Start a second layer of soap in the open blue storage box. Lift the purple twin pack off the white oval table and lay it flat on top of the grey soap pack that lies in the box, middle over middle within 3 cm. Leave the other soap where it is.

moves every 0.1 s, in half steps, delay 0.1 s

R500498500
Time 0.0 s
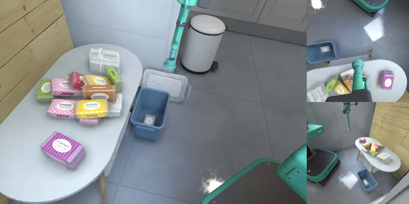C546 R519583364495600500480499402040e591452323

R496502498500496500500
R486508495500492500500
R470516490500486500500
R452526484501476502500
R436538476503468500500
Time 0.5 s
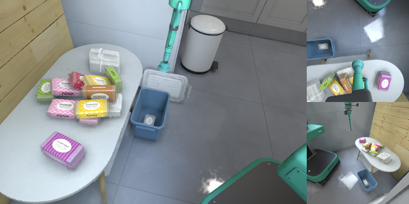C546 R512587362495600499492499400040e585455324

R422546471504466499500
R416550469504470499500
R413550469504474499500
R413550469504474499500
R414552470504474499500
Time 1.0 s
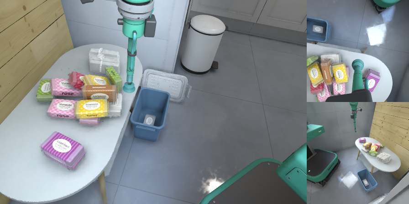C546 R489601353498600502521503402040e565469324

R416552473506476498500
R418552475506476498500
R423552476504478499500
R430550481504480499500
R432546484504480499500
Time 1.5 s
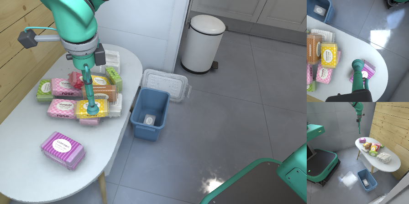C546 R465618346502600507543506410040e546490321

R440546488503480500500
R446544491503482500500
R454538495503486500500
R468530497503490500500
R482516499503494500500
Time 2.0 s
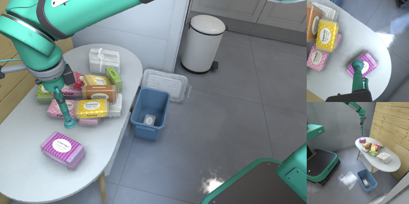C546 R452629344502599510555507417040e536509320

hold
R498498501
hold
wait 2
R503496500
R503494500
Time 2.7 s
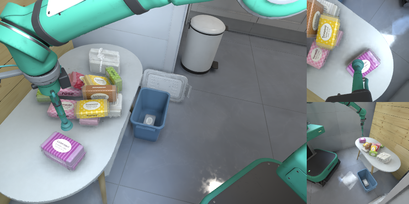C546 R452629345502599510556508417040e536511319

hold
hold
R503496500
hold
R499498498
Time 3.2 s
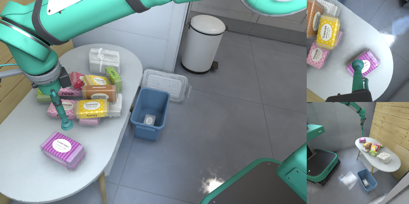C546 R452628345502599510555508417040e536510320

R494508492
R487520487
R480542480
R476562475498502501460
R484564479
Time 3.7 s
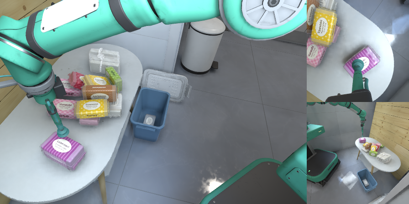C546 R448638340502599510555507417040e533522318

R494552492
R499536498
R500522500
R500508500
hold
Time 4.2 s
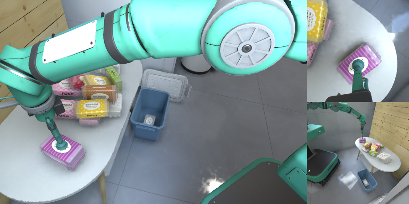C546 R447646339501600509555507417000e532531317

hold
R501492502
R501474502
R500444500
R497422500
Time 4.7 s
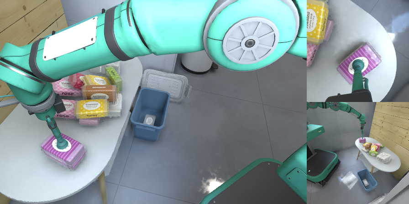C546 R447642339502600510555507417000e532526317

R498430501
R501456502
R501478502
hold
hold
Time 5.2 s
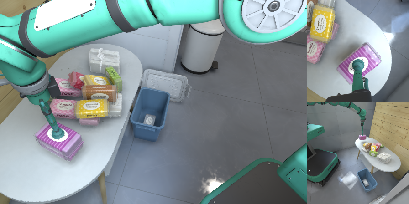C546 R447631339502600510555507417000e533518317

hold
hold
hold
R498498501
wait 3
R513496500502496499500
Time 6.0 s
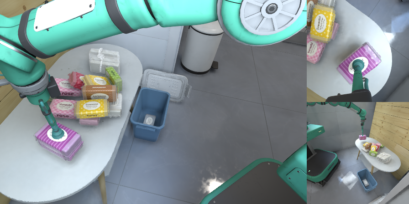C546 R447632339502600510555507417000e533519317

R528496501502490499500
R545496503500482500500
R559494508500478500500
R566496510500476500500
R574496514500474500500
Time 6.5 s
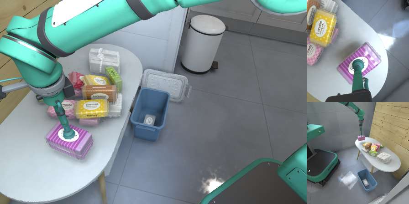C546 R458632340500599511566508426000e539503318

R583498519499470498500
R589496527500466497500
R592498535500464497500
R593498542500464497500
R592498548500464497500
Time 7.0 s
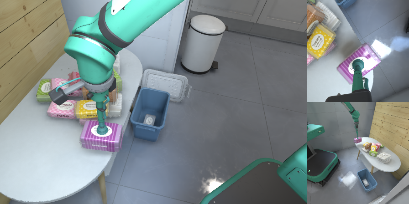C546 R481632348496599510586508450000e552487323

R587500554500462497500
R582500563499462498500
R575500571500462500500
R568500576502462499500
R561500582502462499500
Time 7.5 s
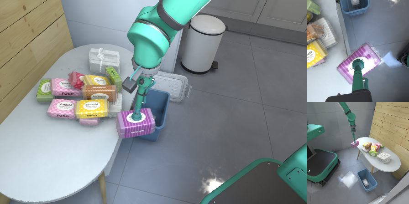C546 R504633365493599508598509484000e563480334

R553500588502462499500
R545500594502462499500
R537502598502462499500
R528502599502462499500
R524502600502462499500
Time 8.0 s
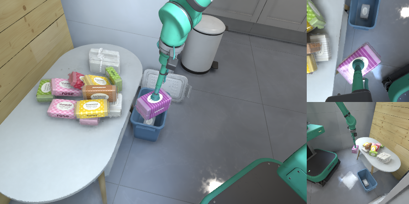C546 R517634390491599505598508520000e570483350

R518502602501462502500
R514502603501462502500
R508502602503462500500
R504504603503462500500
R502504604503462500500
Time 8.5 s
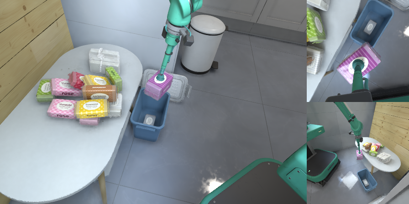C546 R521636421490599501582508556000e574494366

R500504606503464500500
R498504600501472502500
R498506592501482502500
R498504572503490500500
R499502548
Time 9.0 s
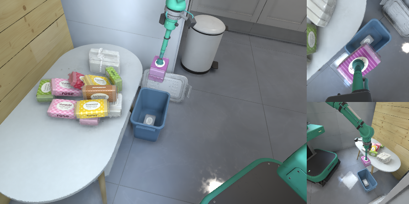C546 R521638446490599499567508574000e575512379

R499498526
hold
hold
R500498500
hold
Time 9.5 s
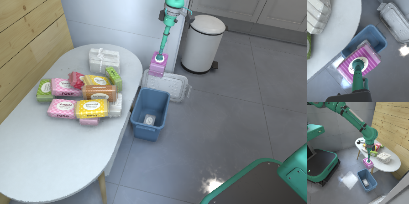C546 R521638449490599500567507574000e575515380

R500498500
R500502500
R500512500e501512502
R500522500e500524500
R500528500e502530499
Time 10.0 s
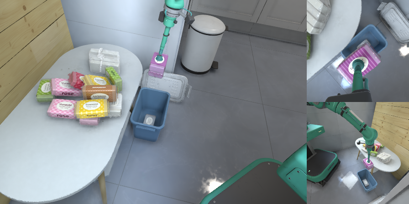C546 R521642449490599499567507574000e575518380

R500534503e500536500
R501542502e500540503
R500538500e501536502
R498530501e502532499
R498532501e500534500
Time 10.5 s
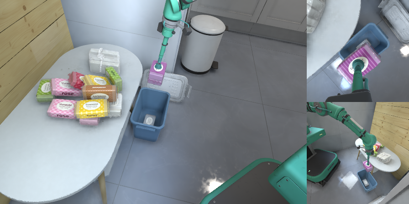C546 R521652449490599500567507574000e575528381

R500532500e500532500
R501528502e500528500
R501522502e502524499
R500526500e502526499
R500526500e500528500
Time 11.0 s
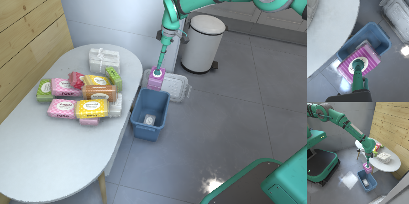C546 R521660450490599500567507574000e575537381

R500526500e500528500
R500524500e500526500
R500526500e500526500
R500524500e500524500
R501520502e500522500
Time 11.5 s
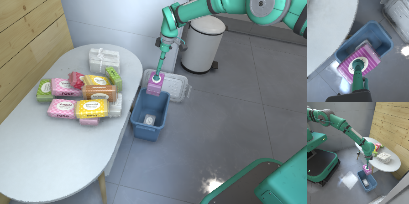C546 R521669449490599500567507574000e575545381

R501518502e502520499
R500522500e500524500
R500522500e500524500
R498522501e500524500
R498520501e500522500
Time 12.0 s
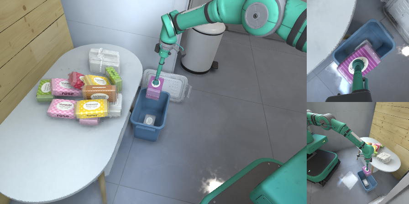C546 R521676449490599500567507574000e575552381

R500520500e500520500
R500516500e502516499
R501514502e502518499
R500524500e501524502
R500518500e500518500
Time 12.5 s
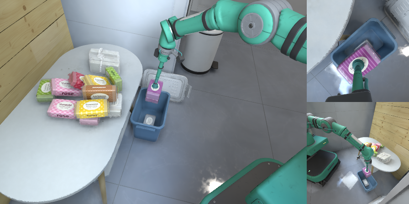C546 R521681449490599500567507574000e575558381

R500514500e500514500
R500510503e500514500
R500516500e500516500
R500512500e500514500
R500514500e502514499
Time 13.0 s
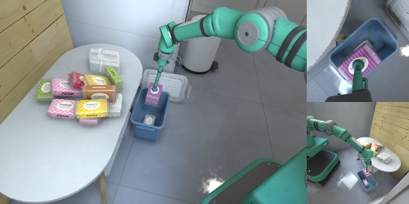C546 R521687449490599500567507574000e575563381

R500512500e500514500
R500512500e500514500
R501514502e501516502
R501512502e501514502
R500510500e500510500
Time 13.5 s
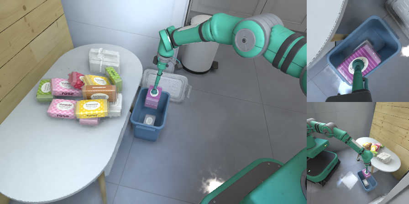C546 R521692449490599499567507574000e575567381

R498508501e500510500
R500510500e500510500
R500506500e502506499
R500506500e502508499
R500510500e500512500
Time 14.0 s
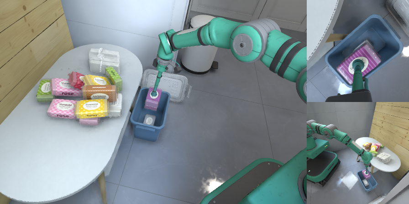C546 R521694449490599500567507574000e575570380

R500510500e500512500
R500510503e500512500
R501508502e501510502
R500506500e500508500
R500506500e500508500
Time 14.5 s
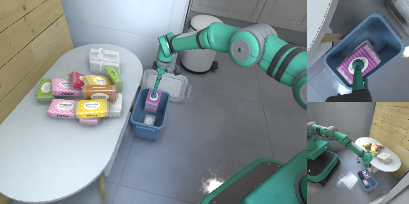C546 R521698449490599500567507574000e575574381

R500510500e500510500
R500508500e500508500
R500506500e500506500
Re500504500
R500504500e500506500
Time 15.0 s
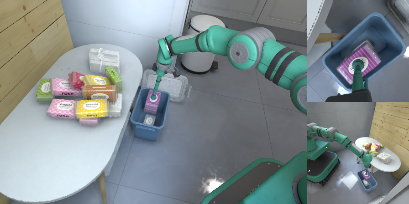C546 R521700449490599500567507574000e575576381

R500506500e500508500
R500508500e500510500
R500508503e501514502
R501512502e501514502
R500510500e500510500
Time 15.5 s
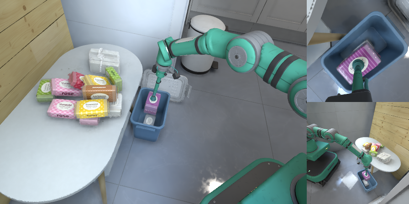C546 R521704449490599499567507574000e575580381

Re500504500
R500498500e502500499
Re502500499
hold
hold
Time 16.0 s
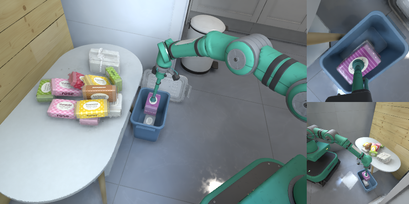C546 R521704449490599500567507574000e575581380

R500508503
R499522506
R499542508
R498558514
R498574514
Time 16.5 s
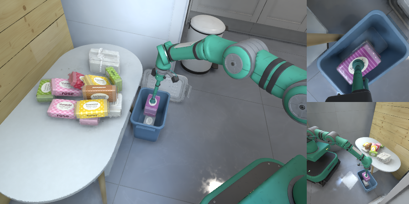C546 R521711451490599499567507574000e575591382

R499582511500502503500
R498578507
R498568504
R497552502
R500538500
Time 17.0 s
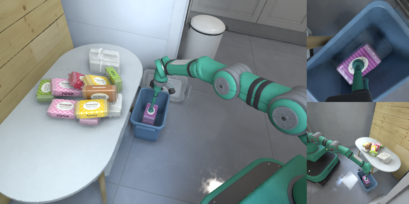C546 R520732453489599499568508573000e575613382

R498524501
R498516501
hold
R502506499500500500500
hold
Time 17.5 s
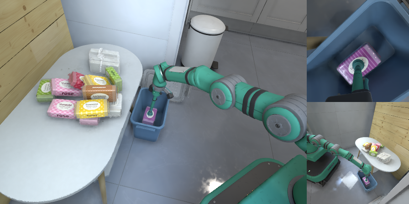C546 R520737453489599499568508573000e575618382

hold
R502508499500500500530
hold
hold
hold
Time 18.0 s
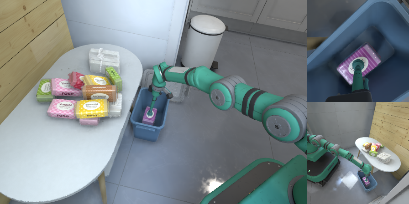C546 R520738453490600499568507573040e575619382

hold
hold
R502496499
hold
R500490500
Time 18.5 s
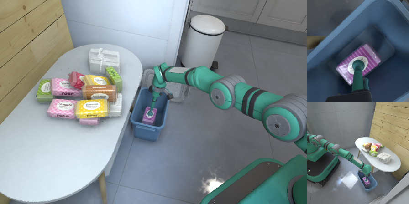C546 R520738453490599499568507573040e575618382

R500480500500500503500
R498468501501500504500
R500460500502500509500
R500456500503500513500
R500452500502500516500
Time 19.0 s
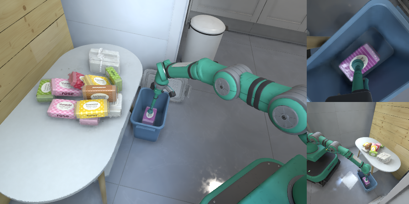C546 R520729453482598501567512573040e577604383

R502446499503500518500
R504436499503500520500
R504428499504500522500
R510426497504500525500
R518422497504500525500
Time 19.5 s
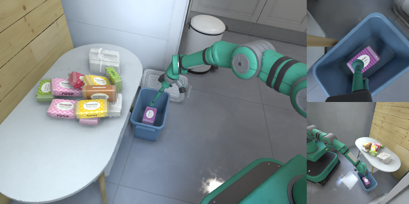C546 R521713453464593505564521574040e585582382

R525422496504500525500
R529422495504500528500
R536422495505500529500
R541426494505500529500
R540436492504500525500
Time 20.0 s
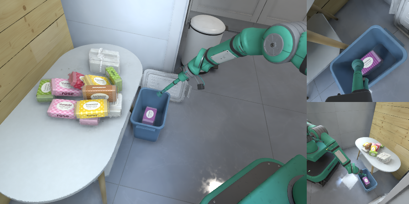C546 R530693451441580510558533575040e600565378

R531454494503498518500
R520472497501498512500
R509486498
hold
hold
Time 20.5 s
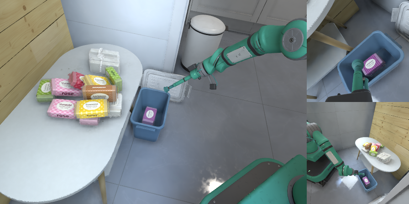C546 R535686451434574511554537575040e606562376

hold
hold
R500498500
hold
hold
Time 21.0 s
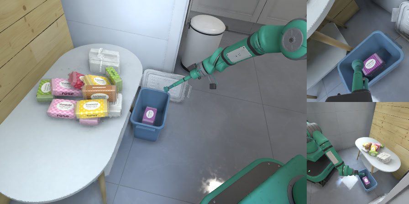C546 R535686451434574511554537576040e606562376

R500498500
hold
hold
hold
hold
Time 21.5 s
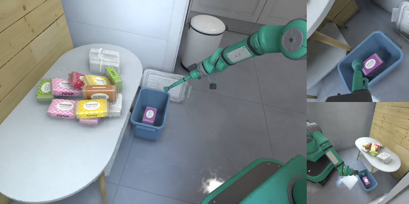C546 R535686451434574511554537575040e606562376

done
